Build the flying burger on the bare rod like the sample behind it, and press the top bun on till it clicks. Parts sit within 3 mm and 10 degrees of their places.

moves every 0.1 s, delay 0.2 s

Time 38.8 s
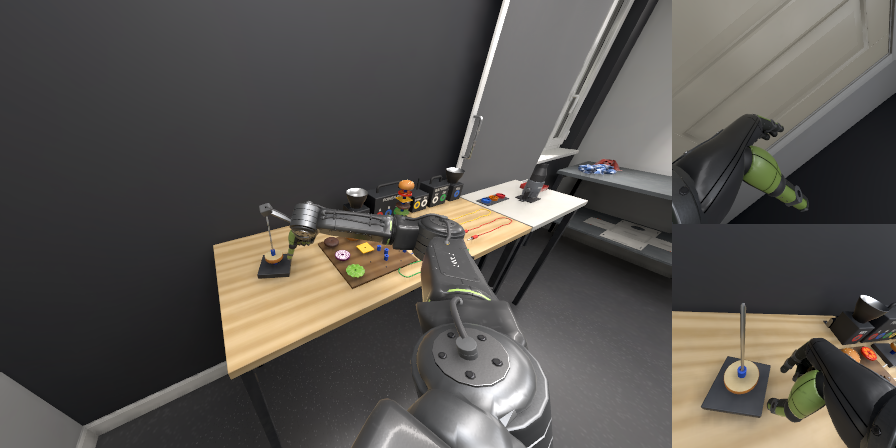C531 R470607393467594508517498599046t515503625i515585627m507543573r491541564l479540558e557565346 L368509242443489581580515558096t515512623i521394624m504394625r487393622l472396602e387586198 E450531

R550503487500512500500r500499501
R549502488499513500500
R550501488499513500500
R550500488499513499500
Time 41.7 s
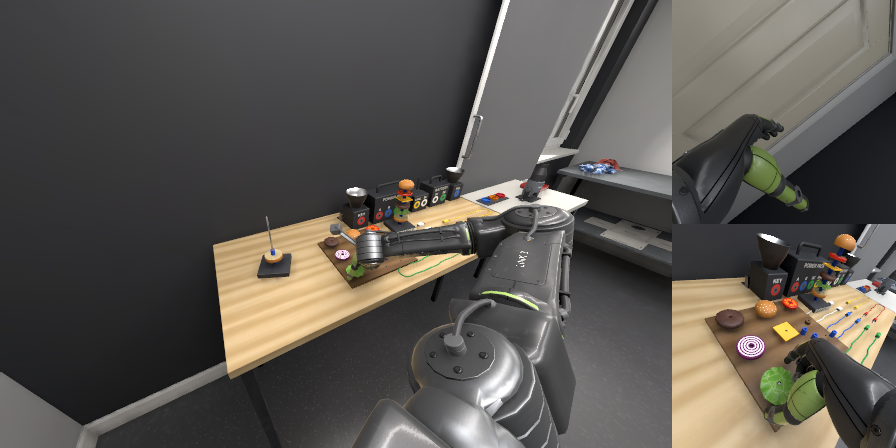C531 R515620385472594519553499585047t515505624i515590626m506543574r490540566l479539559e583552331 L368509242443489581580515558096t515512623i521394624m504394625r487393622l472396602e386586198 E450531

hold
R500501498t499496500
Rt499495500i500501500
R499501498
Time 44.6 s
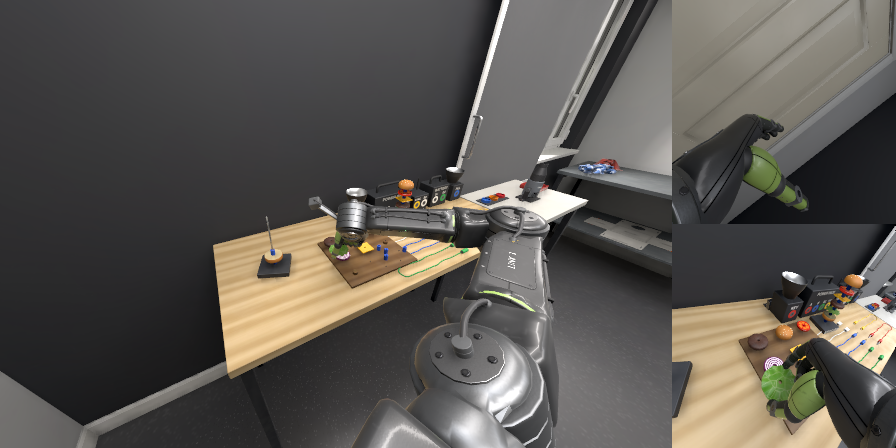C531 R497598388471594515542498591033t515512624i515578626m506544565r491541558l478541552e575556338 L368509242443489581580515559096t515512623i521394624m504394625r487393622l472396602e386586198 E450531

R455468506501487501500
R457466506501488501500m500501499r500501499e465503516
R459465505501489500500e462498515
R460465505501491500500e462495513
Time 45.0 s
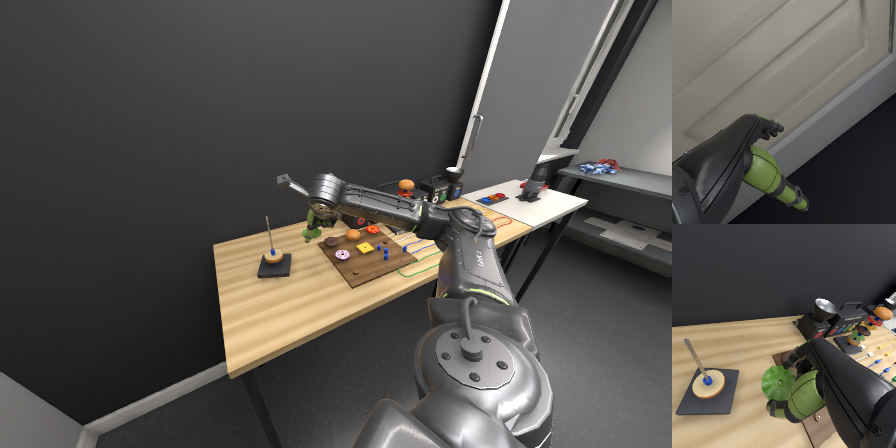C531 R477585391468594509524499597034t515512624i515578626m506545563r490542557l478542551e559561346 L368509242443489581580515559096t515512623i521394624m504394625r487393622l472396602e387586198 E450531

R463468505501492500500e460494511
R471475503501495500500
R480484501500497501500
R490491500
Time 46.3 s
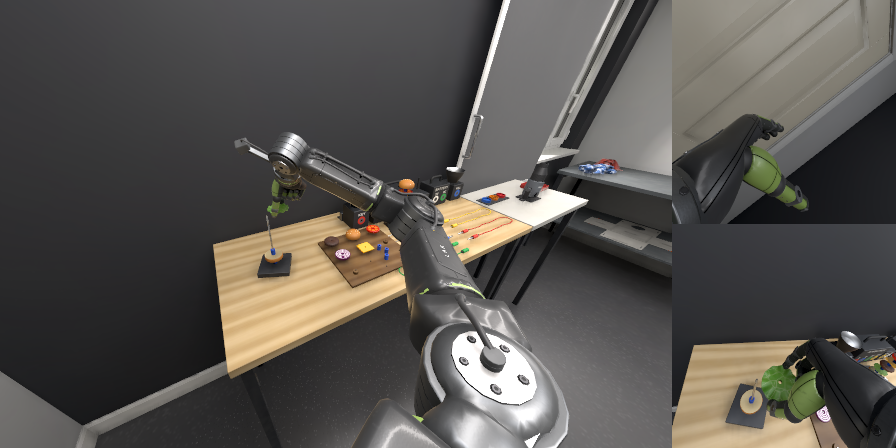C531 R458570394467594506511498599034t515512624i515578626m506545562r490542556l478542551e540557351 L368508242443489581580515559096t515512623i521394624m504394625r487393622l472396602e386585198 E450531

R490501499
R480503500
R478505501
R483506500
R490507499
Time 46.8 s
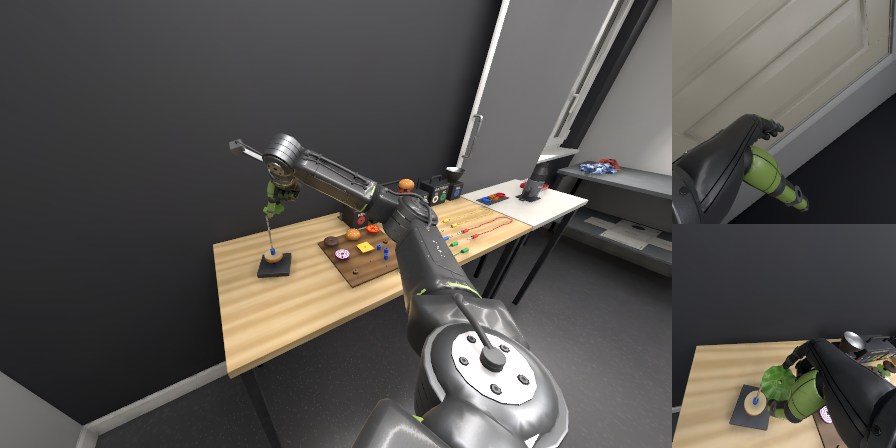C531 R451572394467594505511498599034t515512624i515578626m506545562r490542556l478542551e534558352 L368508242443489581580515559096t515512623i521394624m504394625r487393622l472396602e386585198 E450531

R496507499
R500506499
R501505499
R501504499
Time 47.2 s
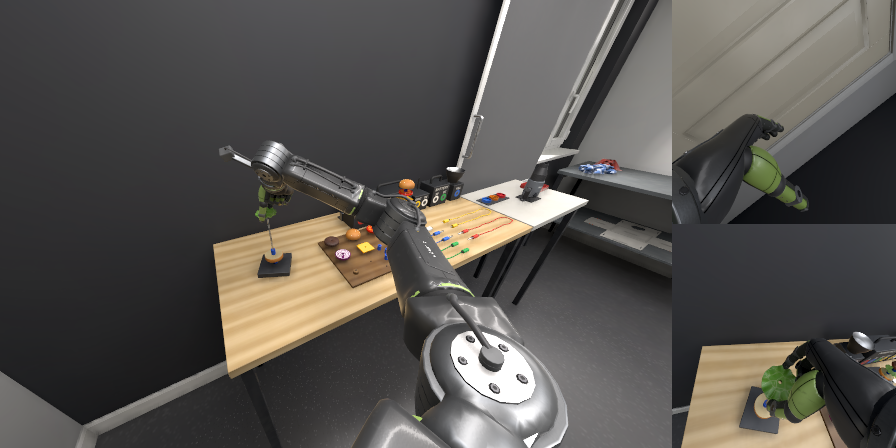C531 R449575394467594505511498599034t515512624i515578626m506545562r490542556l478542551e532559352 L368508242443489581580515559096t515512623i521394624m504394625r487393622l472396602e387585198 E450531

R501503499
hold
hold
hold
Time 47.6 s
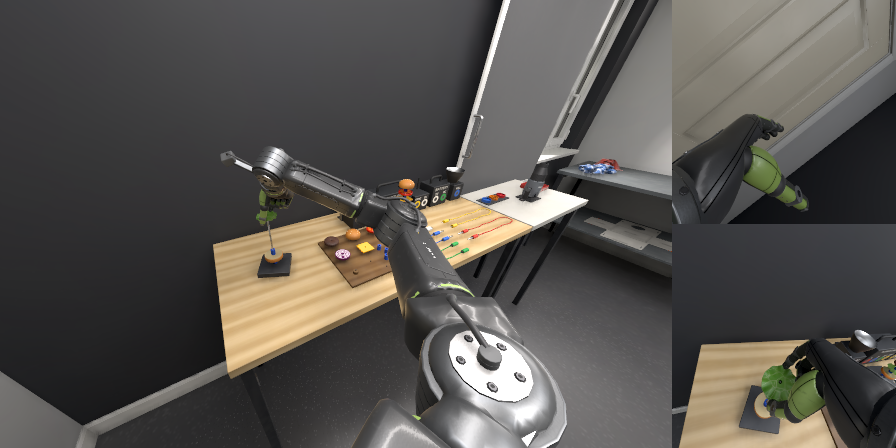C531 R449577394467594506511498599034t515512624i515578626m506545562r490542556l478542551e533560352 L368508242443489581580515559096t515512623i521394624m504394625r487393622l472396602e386585198 E450531

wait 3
R501499498
hold
hold
R500505499
R500512499
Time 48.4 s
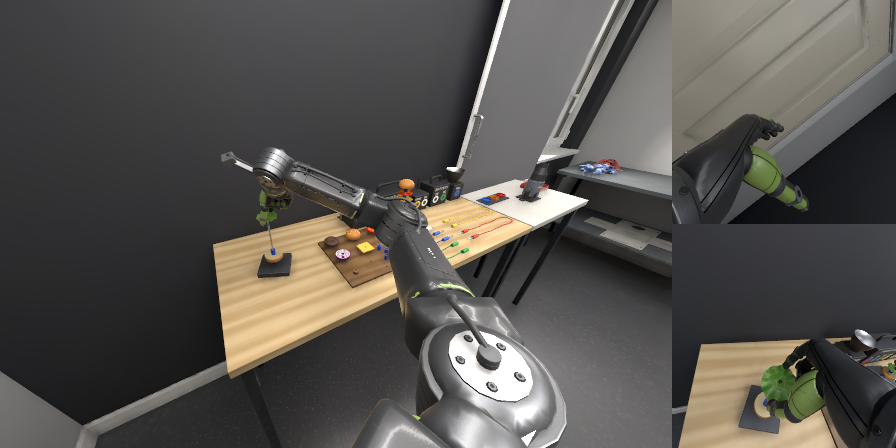C531 R449577394467594506511498599034t515512624i515578626m506545562r490542556l478542551e533560352 L368508242443489581580515559096t515512623i521394624m504394625r487393622l472396602e387585198 E450531

R501519499
R501525498
R500531498
R500535499
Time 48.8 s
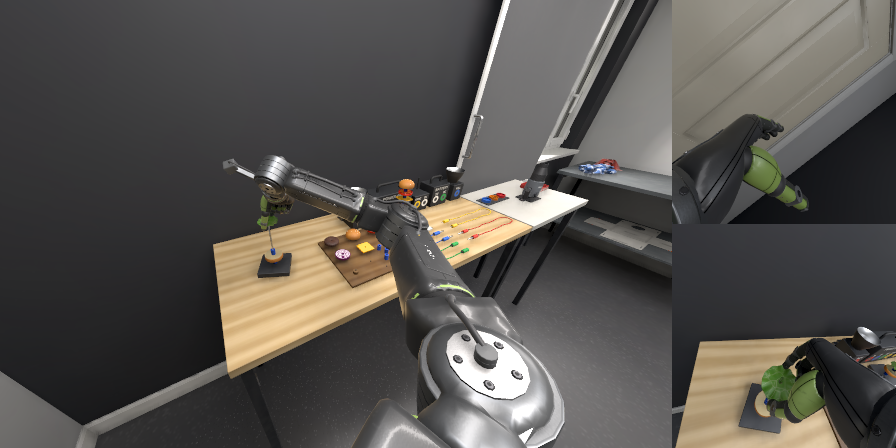C531 R449584394467594506511498599034t515512624i515578626m506545562r490542556l478542551e535563351 L368508242443489581580515558096t515512623i521394624m504394625r487393622l472396602e386585198 E450531

R501534499e506509498
R501530499
R500524498
R500518498
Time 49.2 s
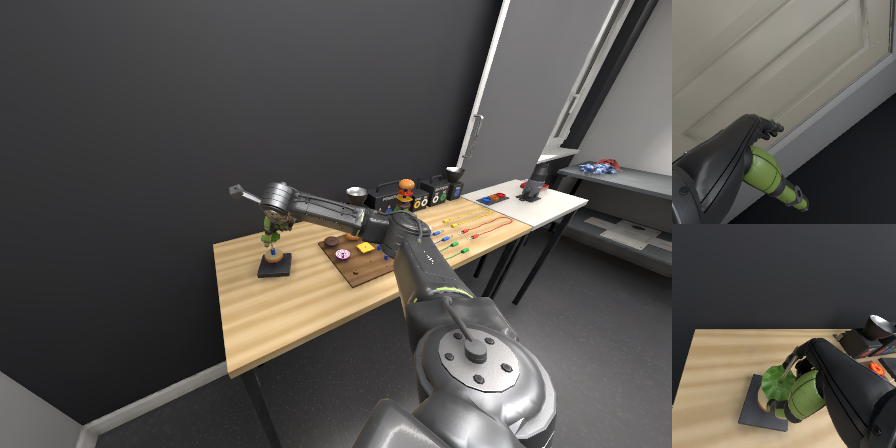C531 R449599394467594506511498599034t515512624i515578626m506545562r490542556l478542551e537568351 L368509242443489581580515558096t515512623i521394624m504394625r487393622l472396602e387586198 E450531

R500510499
R500505499
hold
hold
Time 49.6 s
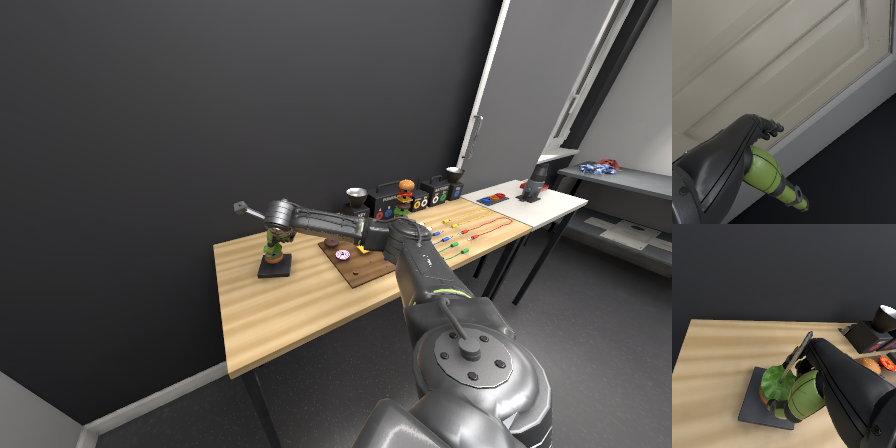C531 R449607394467594506511498599034t515512624i515578626m506545562r490542556l478542551e537571350 L368509242443489581580515559096t515512623i521394624m504394625r487393622l472396602e387586198 E450531

hold
R501499499t501511499i501488498r500501500
R502497498t500504500i500496500
R509495499t500495500i499509501r500499500
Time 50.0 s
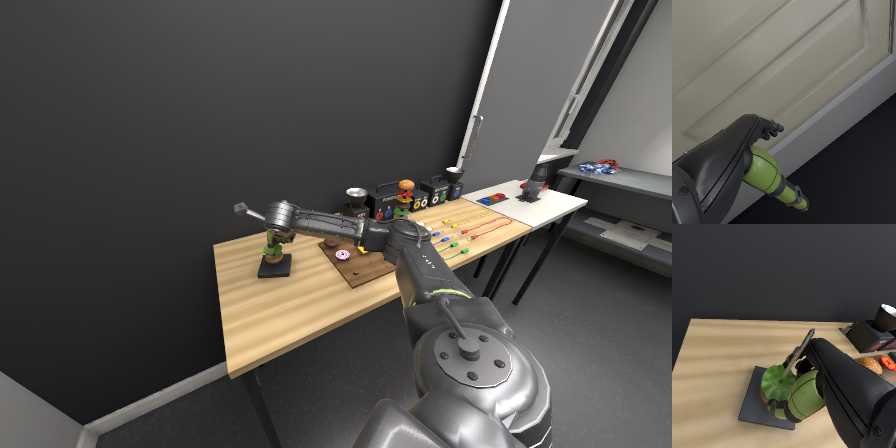C531 R449607394467594506511498599030t515514624i516574625m506545562r490542556l478542551e537571350 L368509242443489581580515559096t515512623i521394624m504394625r487393622l472396602e387586198 E450531

R518494498t500493500i500511501r500499500
R528493497t500492500i500510500
R535493497499501500500i500509500m500499505r500499504l500500503
R542494499499504500500m500498507l500499503
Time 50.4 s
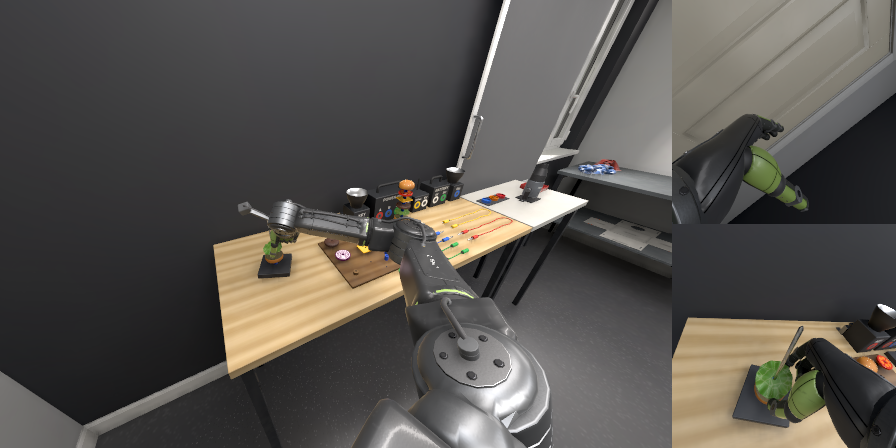C531 R454606394467594506511498599037t515511624i515580626m506545562r490542556l478542551e545569349 L368509242443489581580515558096t515512623i521394624m504394625r487393622l472396602e387586198 E450531

R547498502500507500500i500503500m500499508r500499507l501498506
R550500506500509501500m500500506l500499503
R550502507500510501500m500500505r500500504l500500503
R550503508500511500500t500501500l500500502
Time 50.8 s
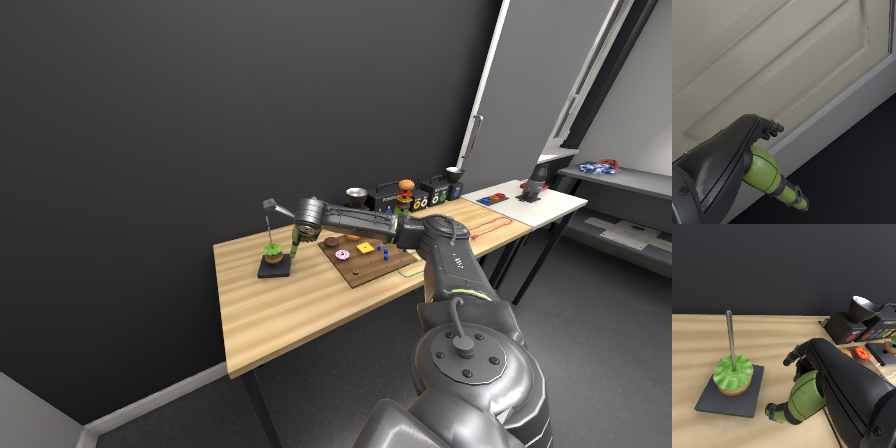C531 R473605395467594508519498598043t515507624i515587626m506544570r490540562l479540556e561564345 L368509242443489581580515558096t515512623i521394624m504394625r487393622l472396602e387586198 E450531

R550503509500512500500r500500502
R550503509500513500500
R550503508500514500500l500500501
R550503507500514500500
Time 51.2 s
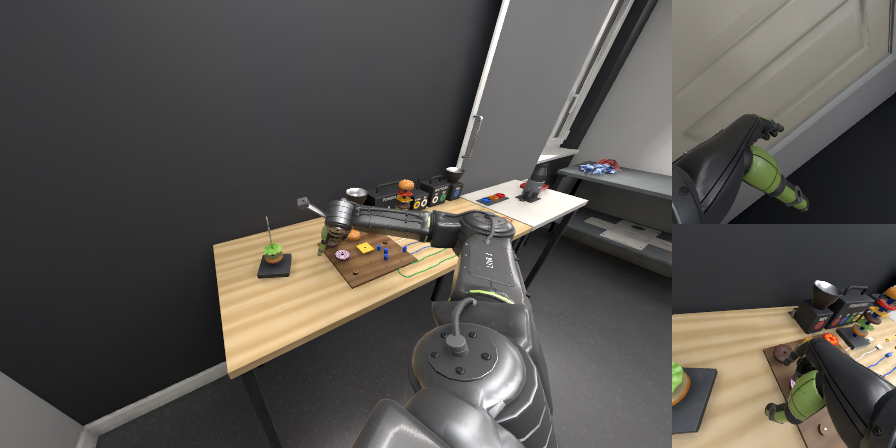C531 R496606399468594514535498594043t515507624i515587626m506543574r490540565l478540558e574558338 L368509242443489581580515558096t515512623i521394624m504394625r487393622l472396602e386586198 E450531

R549501507500513500500
R551501507500514500500l501499501e519486483
R550501507500514501500e516489484
R550501506500513500500
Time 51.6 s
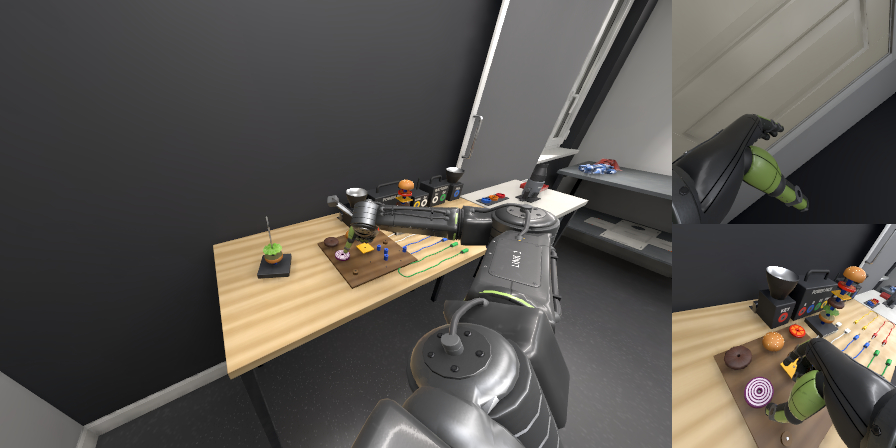C531 R521608404472594521556498583043t515507624i515587626m506543574r490540566l478539559e583550331 L368509242443489581580515558096t515512623i521394624m504394625r487393622l472396602e386586198 E450531

R550500506501512500500
R551501507501512500500
R550502507500511500500
R547502507500510500500
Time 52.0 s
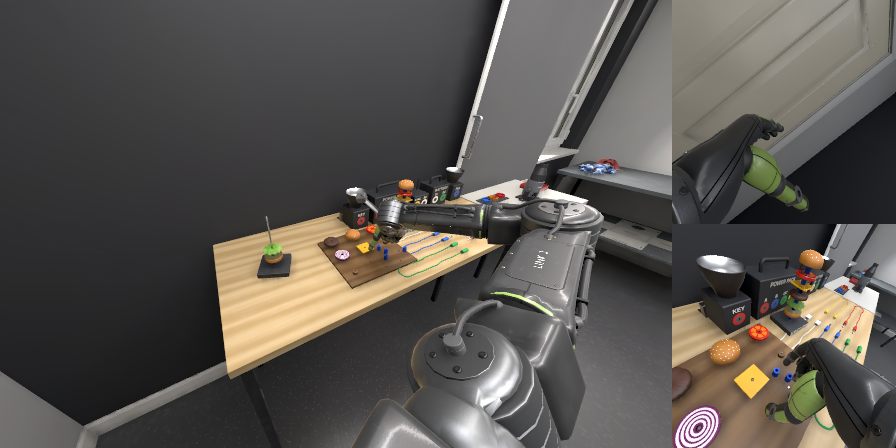C531 R540609407475593526569498572043t515507624i515587626m506543574r490540566l479539560e589545324 L368509242443489581580515558096t515512623i521394624m504394625r487393622l472396602e386586198 E450531

R543502507500508500500
R533502506500505500500
R522500504500503500500
R511499501
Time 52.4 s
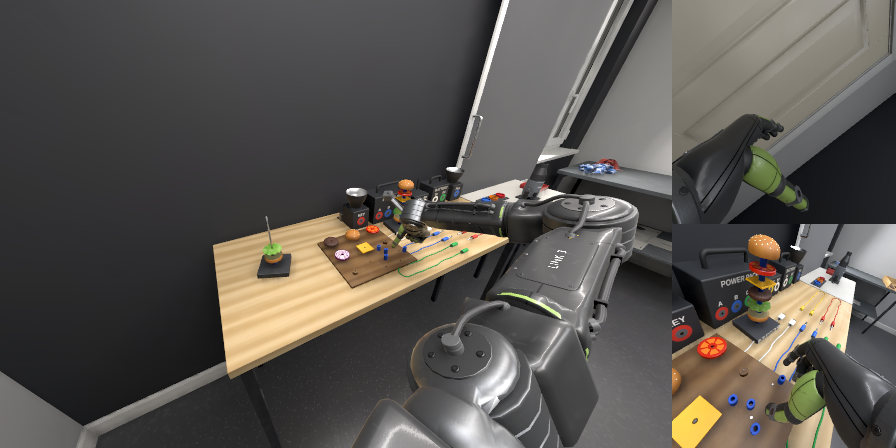C531 R560610410478593529579499562043t515507624i515587626m506543574r490540566l479539560e592542319 L368509242443489581580515558096t515512623i521394624m504394625r487393622l472396602e386586198 E450531

R503499500
hold
hold
hold
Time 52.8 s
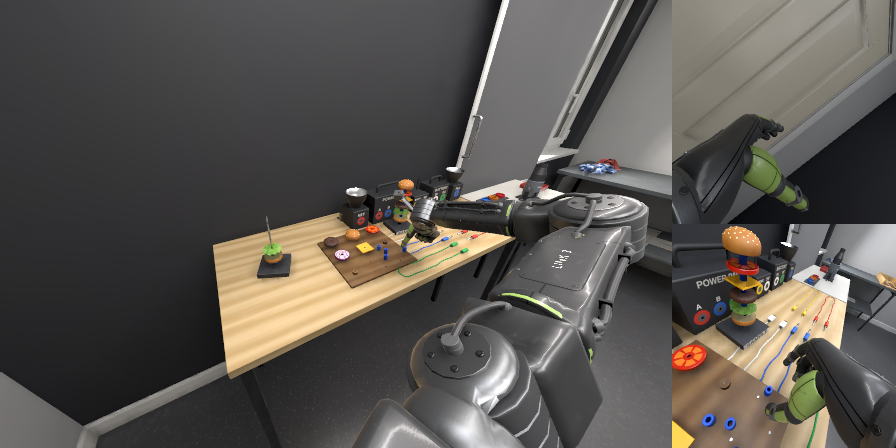C531 R565611411479593529580499561043t515507624i515587626m506543574r490540566l479539560e592541319 L368509242443489581580515559096t515512623i521394624m504394625r487393622l472396602e386586198 E450531

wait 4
R499499499
hold
hold
hold
R498501500t500505500i500496500
R497503501
R497504501t500505500i500496500
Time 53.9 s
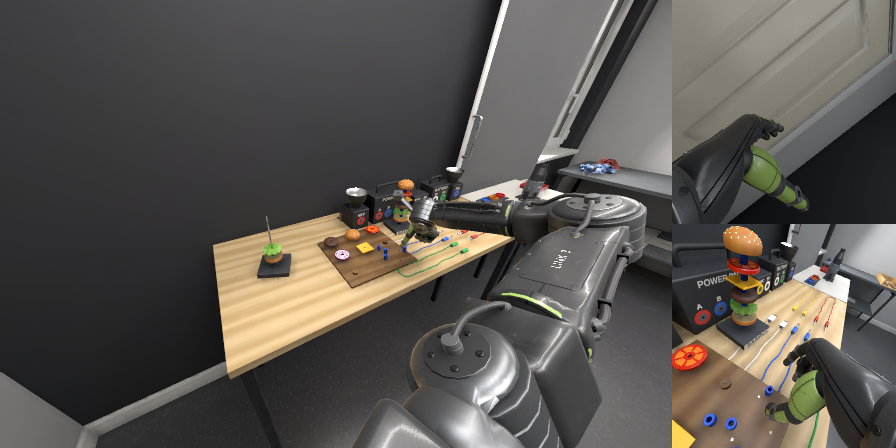C531 R564611411479593529580499561041t515508624i515586626m506543574r490540566l479539560e592542319 L368509242443489581580515559096t515512623i521394624m504394625r487393622l472396602e386586198 E450531

R497505500t500504500i500495500
R497506500501501500500
R498506500t500503500i500495500
R499505500t500503500i500495500
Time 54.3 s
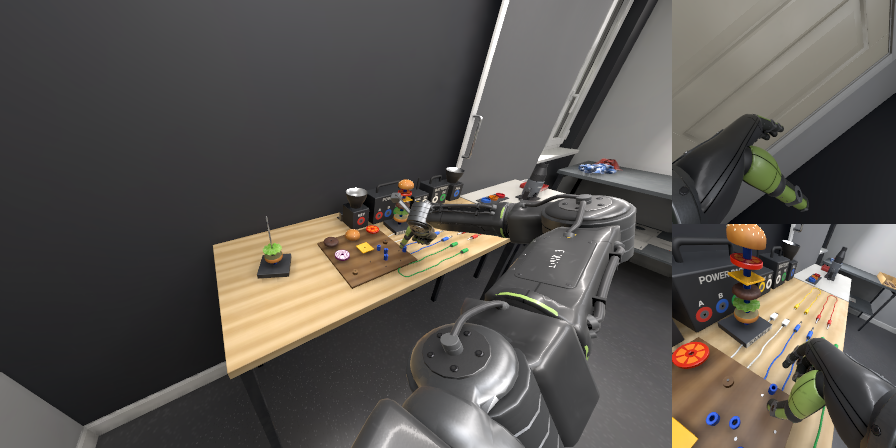C531 R563614412479593530580499560033t515514624i515580626m506543574r490540566l479539560e591543321 L368509242443489581580515559096t515512623i521394624m504394625r487393622l472396602e386586198 E450531

R499505500t500504500i500495500
R498505500t500504500i500495500
R498505500500500499500t500504500i500495500
R499505499t500504500i500494500
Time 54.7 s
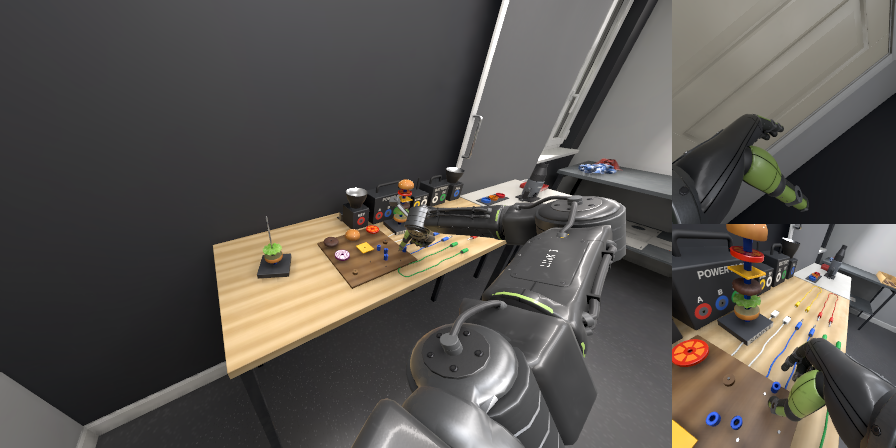C531 R563617412479593530580498560026t515518624i515574626m506543574r490540566l479539560e590544322 L368509242443489581580515559096t515512623i521394624m504394625r487393622l472396602e386586198 E450531

R500504499t500504500i500494500
R500504499t500504500i500494500
R500503499t500504500i500494500
R500502499t500504500i500494500
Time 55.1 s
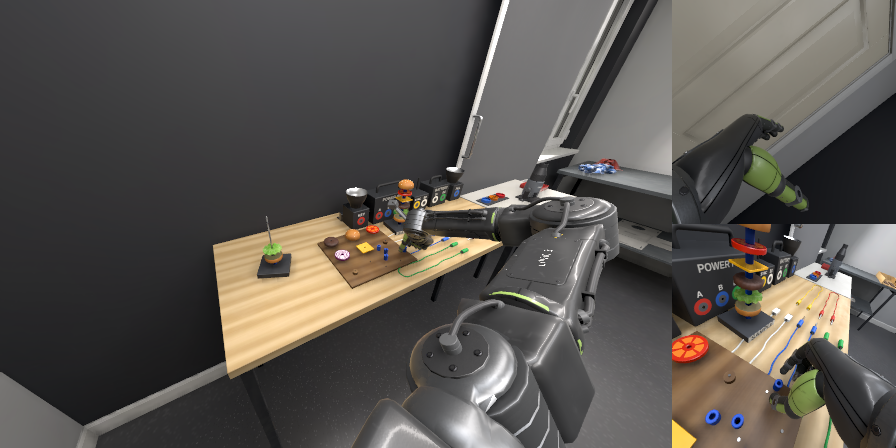C531 R562619413480593530580498560018t515522624i516567626m506543574r490540566l479539560e589545323 L368509242443489581580515559096t515512623i521394624m504394625r487393622l472396602e386586198 E450531

R499501499t500504500i500494500
Rt499504500i500494500
Rt500504500i501494500
Rt500505500i501493500
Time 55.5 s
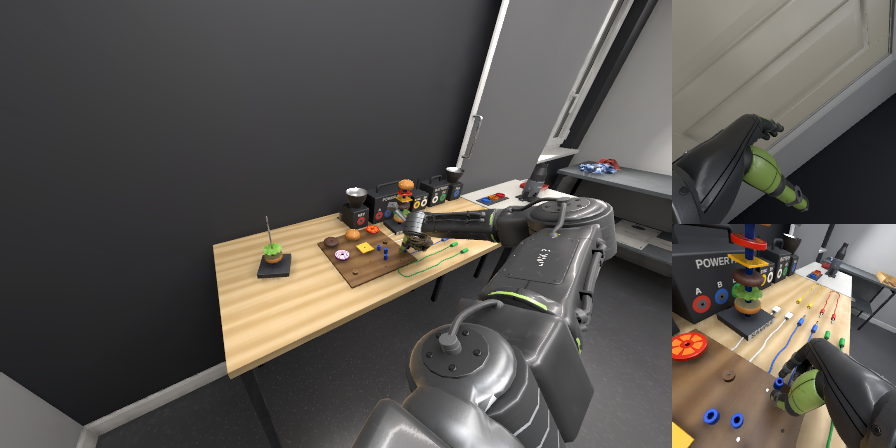C531 R562620412480593530580498560010t515527624i516560626m506543574r490540566l479539560e589545324 L368509242443489581580515559096t515512623i521394624m504394625r487393622l472396602e386586198 E450531

Rt500505500i501493500
Rt500502500i500496499
Rt500504499i501494498m500500499r500500499l500500499
Ri500496498m500500497r500500497l500500498
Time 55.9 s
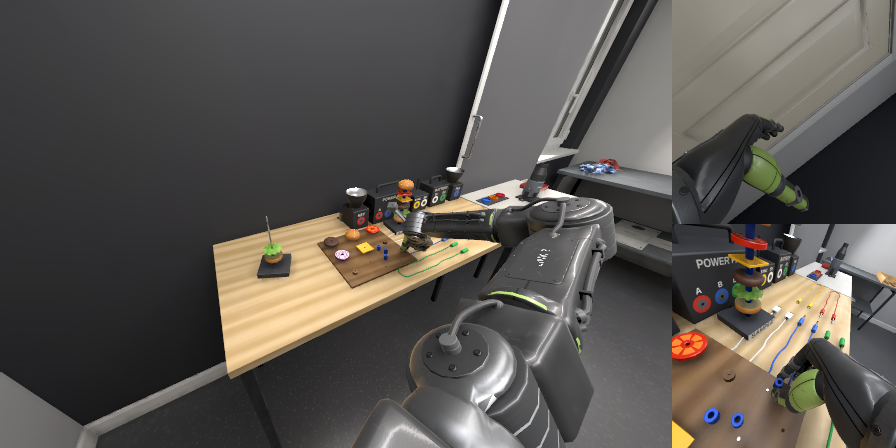C531 R562620413480593530580498560004t515530625i516554626m506543574r490540566l479539560e589545324 L368509242443489581580515559096t515512623i521394624m504394625r487393622l472396602e386586198 E450531

Ri500498499
R500498500m500500497r500500497l500501498
R500490499
R497480499
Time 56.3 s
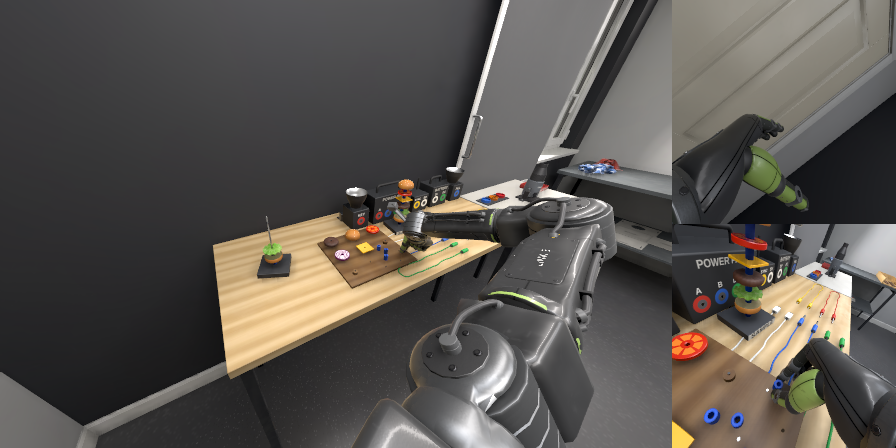C531 R562620413480593530580498560005t515528625i517552626m506544571r490540563l479539557e589545324 L368509242443489581580515559096t515512623i521394624m504394625r487393622l472396602e386586198 E450531

R487472497500498500500
R474469495500496500500
R462471493500493500500
R453477491500491500500
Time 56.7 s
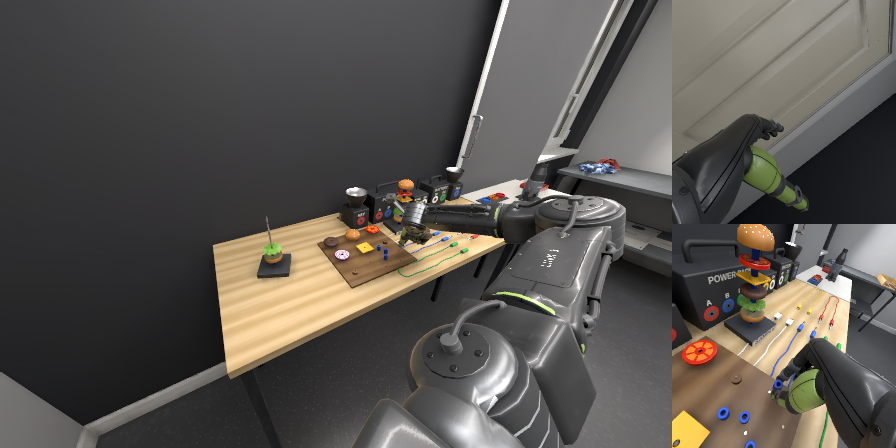C531 R557610412479593530578498562005t515528625i517552626m507544570r490540562l479540557e590543322 L368509242443489581580515559096t515512623i521394624m504394625r487393622l472396602e386586198 E450531

R450480491500491500500
R449482491500490500500
R449483491500488500500
R449482491500488500500
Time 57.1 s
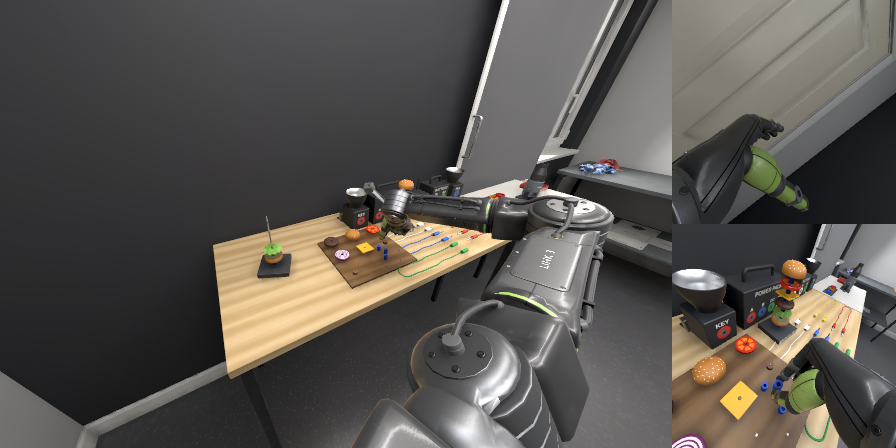C531 R535601408475593526569498572005t515528625i517552626m507543570r490540562l479540557e587547326 L368509242443489581580515559096t515512623i521394624m504394625r487393622l472396602e386586198 E450531

R449481491500488500500
R449480491500487501500
R451479491501486501500
R451478491501486500500
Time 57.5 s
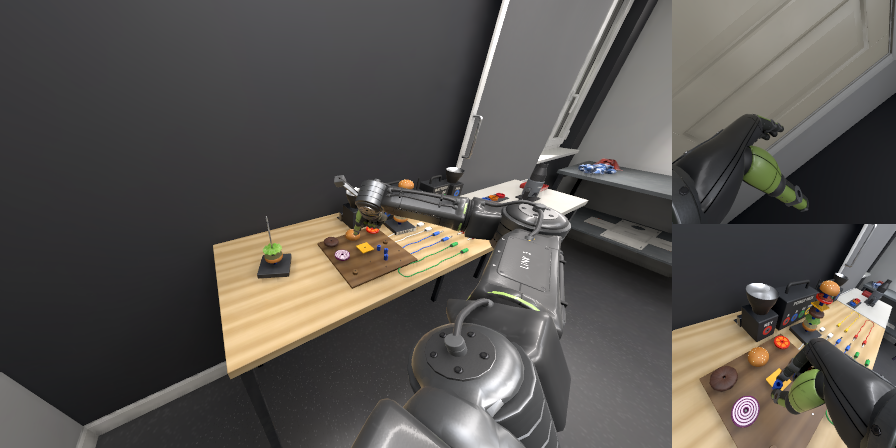C531 R513593404471593521554498584005t515528625i517552626m507543570r490540562l479540557e580553334 L368509242443489581580515559096t515512623i521394624m504394625r487393622l472396602e386586198 E450531

R451477491500487500500
R451475492500487500500e468511520
R452474492500488500500
R453473491501489501500
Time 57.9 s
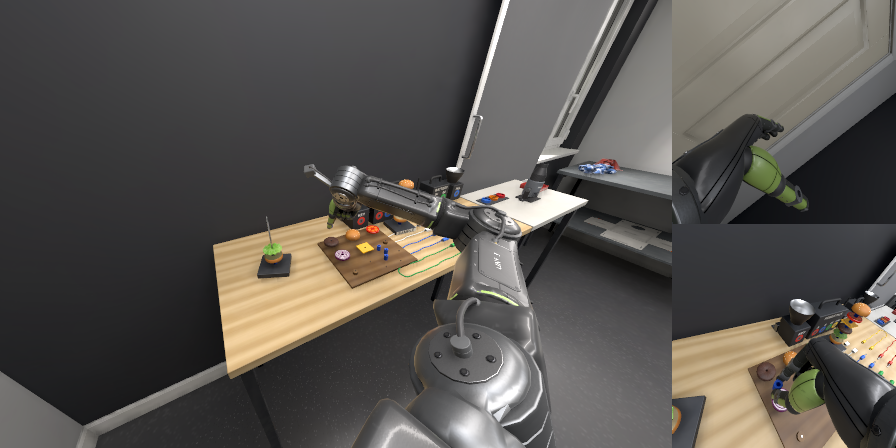C531 R491584401467593514535498594005t515528625i517552626m507543570r490540562l479540557e567559343 L368509242443489581580515559096t515512623i521394624m504394625r487393622l472396602e386586198 E450531

R453474491501489501500
R453474491500490500500
R453477491500491500500
R456480491501492500500
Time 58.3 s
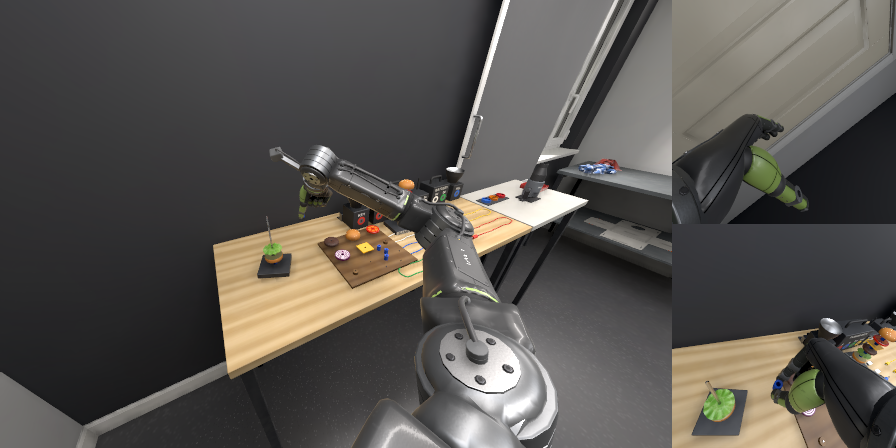C531 R470573397465593509520498598005t515528625i517552626m507543570r490540562l479540557e549561349 L368509242443489581580515559096t515512623i521394624m504394625r487393622l472396602e386586198 E450531

R466485492501495500500
R477490494500497501500
R489495497
hold
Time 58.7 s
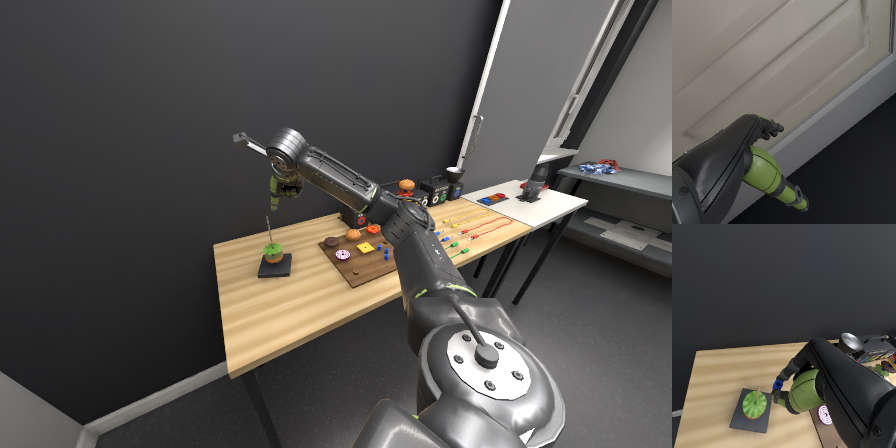C531 R454567394464593505511498599005t515528625i517552626m507543570r490540562l479540557e535560352 L368509242443489581580515559096t515512623i521394624m504394625r487393622l472396602e387586198 E450531

hold
hold
hold
hold
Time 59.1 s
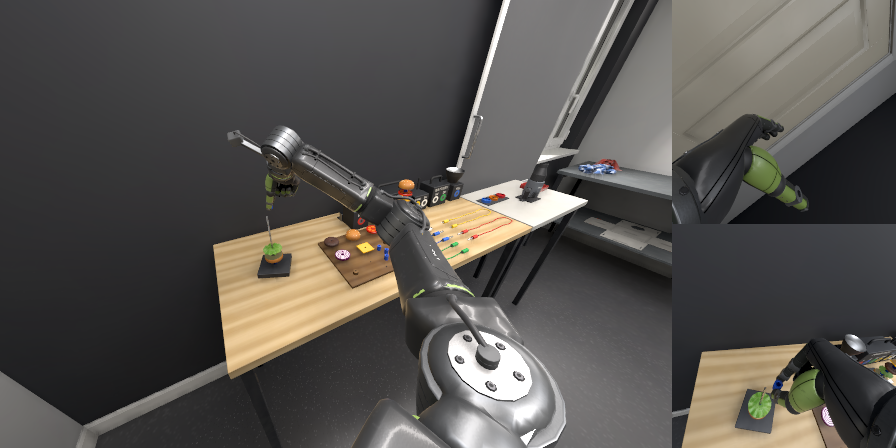C531 R453567394464593505511498599005t515528625i517552626m507543570r490540562l479540557e534560352 L368509242443489581580515559096t515512623i521394624m504394625r487393622l472396602e387586198 E450531

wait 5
R497501500
R492504502
R491507502e495500500
R493508501
R496508500
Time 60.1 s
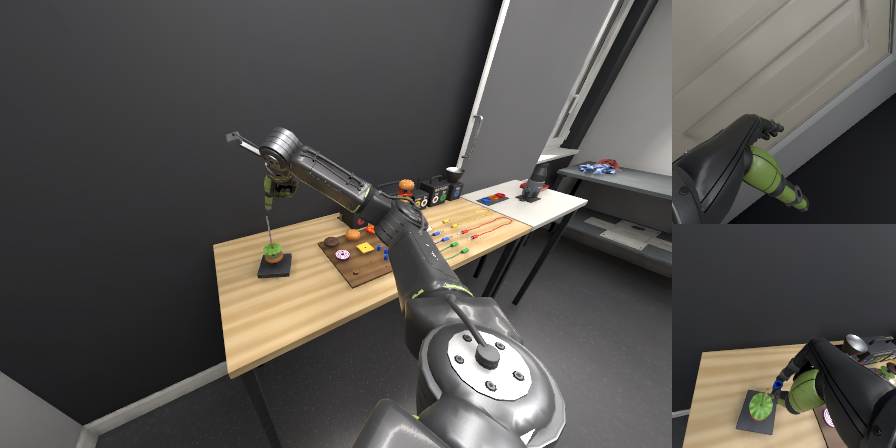C531 R451568395464593505511498599005t515528625i517552626m507543570r490540562l479540557e532560352 L368509242443489581580515559096t515512623i521394624m504394625r487393622l472396602e387586198 E450531

R498509499
R500506499
R501505499
R501504499
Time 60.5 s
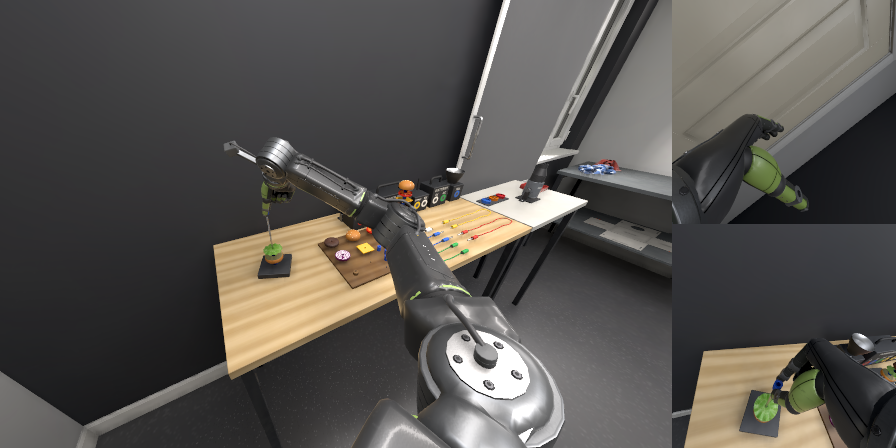C531 R449573396464593505511498599005t515528625i517552626m507543570r490540562l479540557e532562352 L368510242443489581580515559096t515512623i521394624m504394625r487393622l472396602e387586198 E450531

R501503499
hold
hold
hold
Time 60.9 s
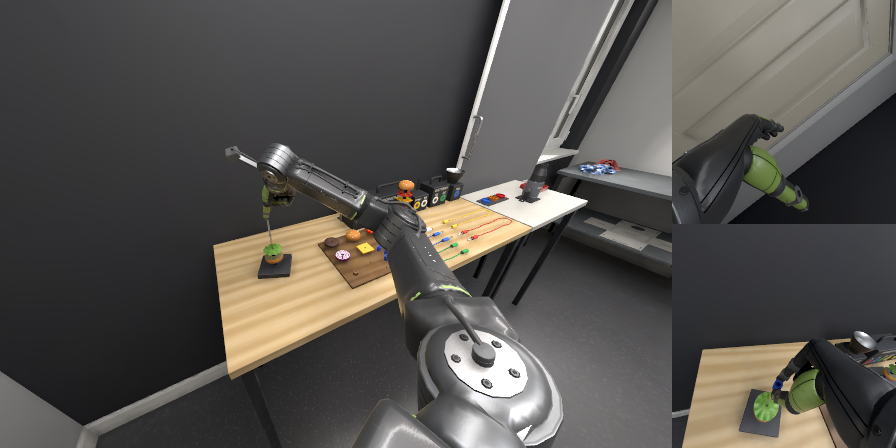C531 R450575396464593505511498599005t515528625i517552626m507543570r490540562l479540557e533563352 L368509242443489581580515559096t515512623i521394624m504394625r487393622l472396602e387586198 E450531

R501506499
R501516498
R501526498
R501533499
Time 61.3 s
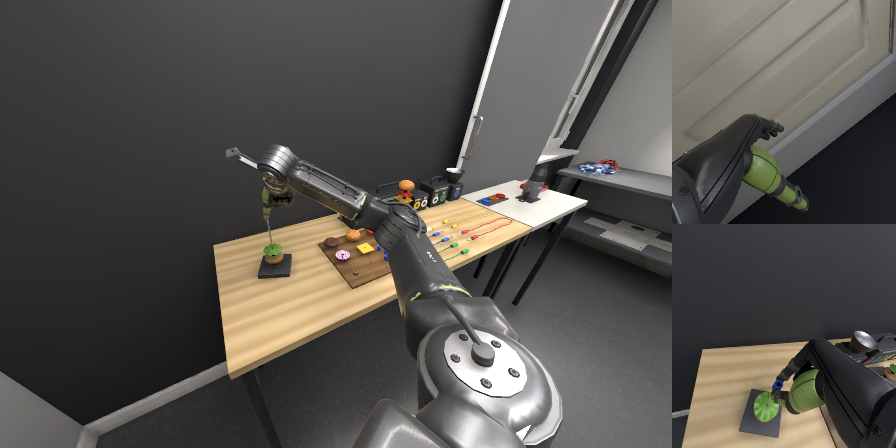C531 R450579396464593506511498599005t515528625i517552626m507543570r490540562l479540557e534564351 L368509242443489581580515559096t515512623i521394624m504394625r487393622l472396602e387586198 E450531

R501538499
R501539499
R501532499e506510498
R501524498e504505499
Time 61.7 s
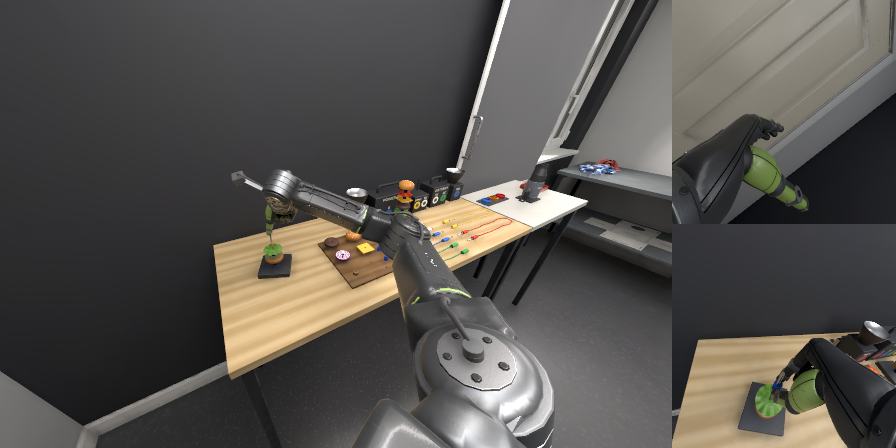C531 R450593396464593506511498599005t515528625i517552626m507543570r490540562l479540557e537570350 L368510242443489581580515558096t515512623i521394624m504394625r487393622l472396602e387586198 E450531

R501515498
R500507499
R500503499
hold
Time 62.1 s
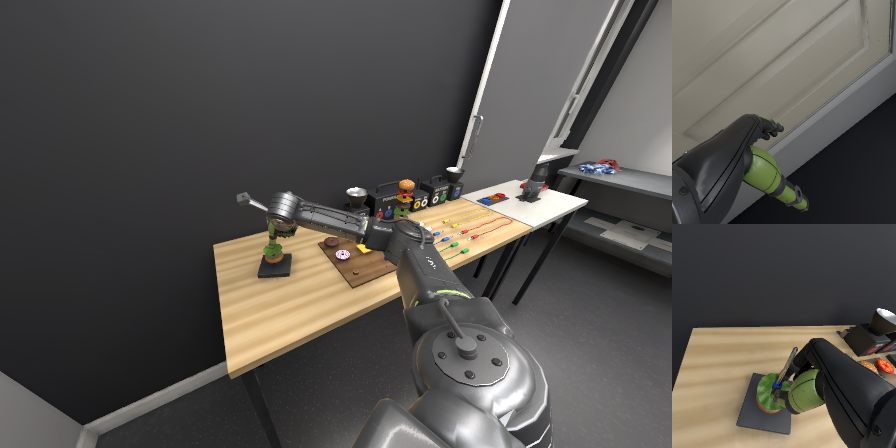C531 R450602396464593506511498599005t515528625i517552626m507543570r490540562l479540557e538572350 L368509242443489581580515558096t515512623i521394624m504394625r487393622l472396602e387586198 E450531

hold
R501498499t500505499i500499500m500500499l500500499
R502497499t500502500i500499500m500500499
R509496498t500499500i500501500m500500501l500500501
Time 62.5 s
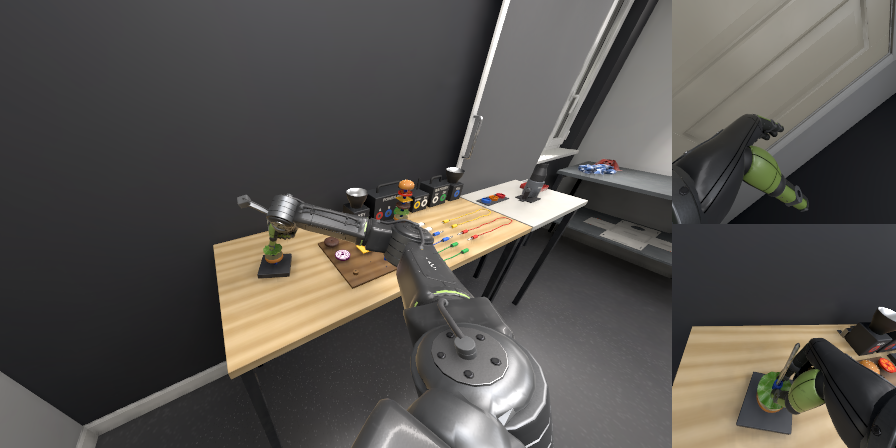C531 R450603396464593506511498599005t515528625i516552626m507544570r490540562l479540557e538572350 L368509242443489581580515559096t515512623i521394624m504394625r487393622l472396602e387586198 E450531

R517495498t500496500i500502501m500500501l500500501
R525494498t500493500i499510501r500500501
R532495500500501500500t500483499i498528501m500500502r500500502l500500501
R537499509500506500500t500474499i499533499m500500503
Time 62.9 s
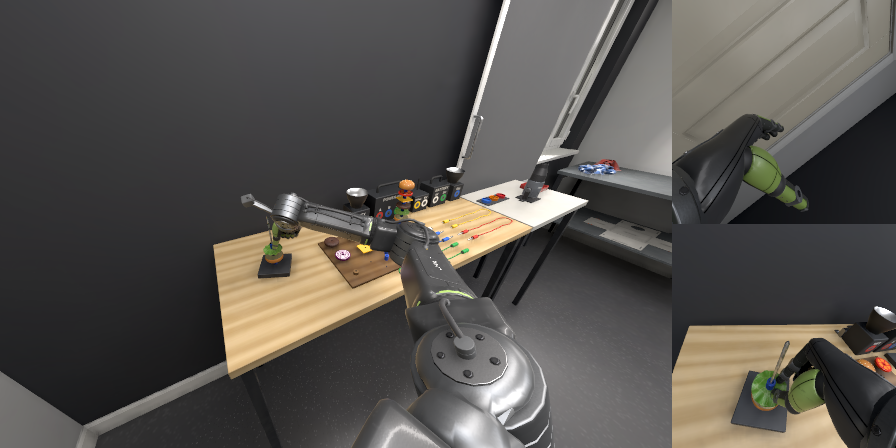C531 R455602395464593506511498599007t515526625i517553626m507543570r490540562l478540557e545570349 L368509242443489581580515558096t515512623i521394624m504394625r487393622l472396602e387586198 E450531

R539504519500510500500t500471499i499536498r500500502l500500501
R539507525500513500500t500481500m500500502r500500502l501500501
R539508526500515500500t500495499i500511499
R541507525500516500500t500502500
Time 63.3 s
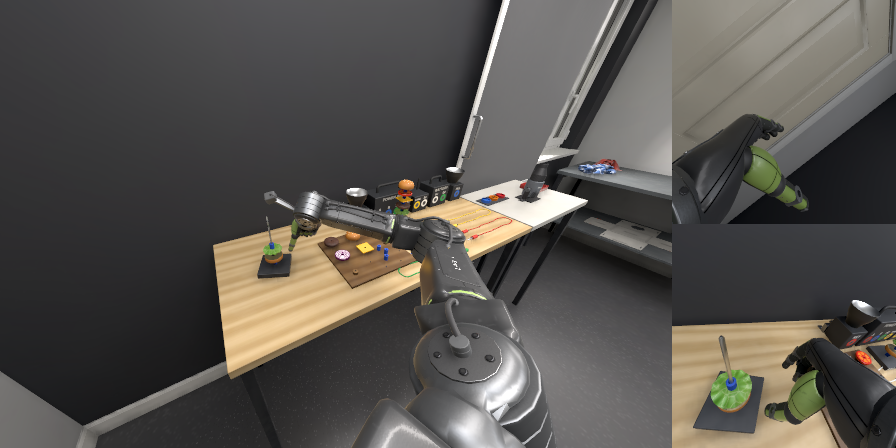C531 R471602402465593510521498598056t515497625i515592626m507543573r490540564l478540558e556568347 L368509242443489581580515558096t515512623i521394624m504394625r487393622l472396602e386586198 E450531

R542506523500516501500l500499501
R540505521501514501500
R536505519501511500500
R527504516500507499500
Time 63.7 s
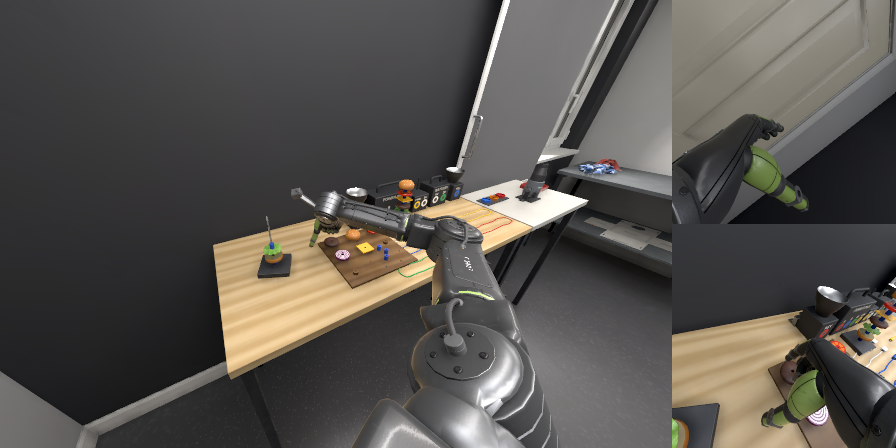C531 R489606413467593518544498590060t515496625i515598625m507543574r490540566l479539559e562566344 L368509242443489581580515558096t515512623i521394624m504394625r487393622l472396602e386586198 E450531

R517503511500505499500
R508501505
hold
hold
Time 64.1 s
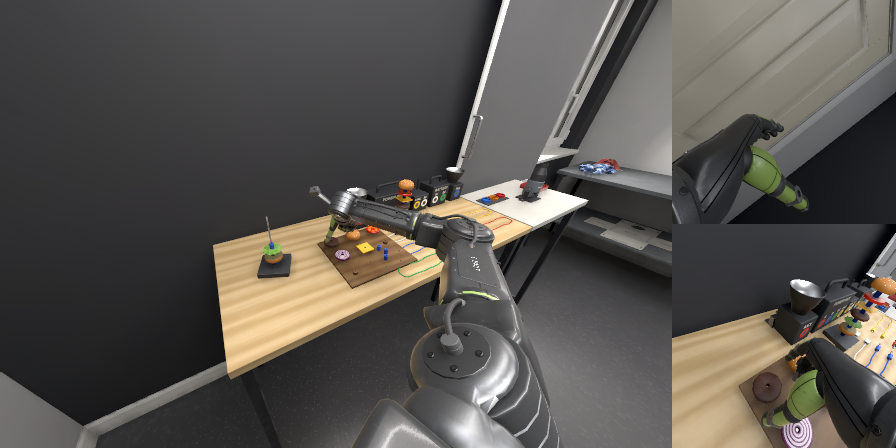C531 R499608420470593521553498585060t515496625i515598625m507543574r490540566l479539559e564565343 L368509242443489581580515558096t515512623i521394624m504394625r487393622l472396602e386586198 E450531

hold
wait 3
R499498498
hold
hold
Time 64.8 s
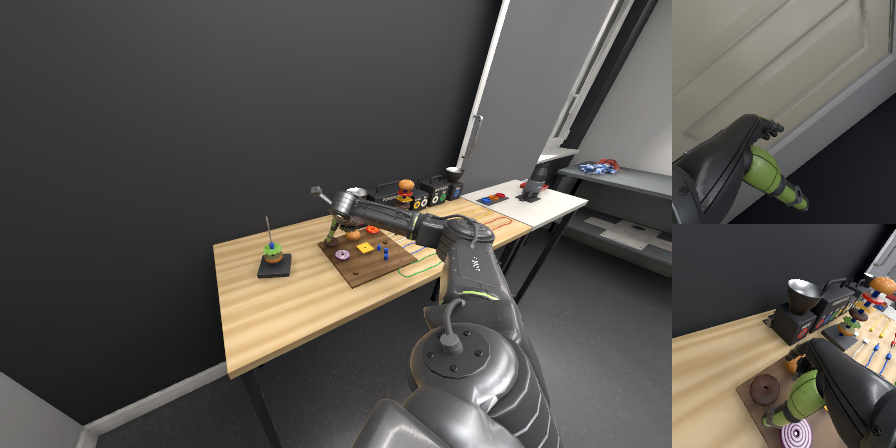C531 R500608420470593521553498585060t515496625i515598625m507543574r490540566l479539559e564565343 L368509242443489581580515559096t515512623i521394624m504394625r487393622l472396602e386586198 E450531

R500498499
hold
R499500499t500504500i500494500
R496507501500500501500
R493514503t500504500i500494500e493502503
R493517503t500504500i500494500e492504503
R494516503t500504500i500494500
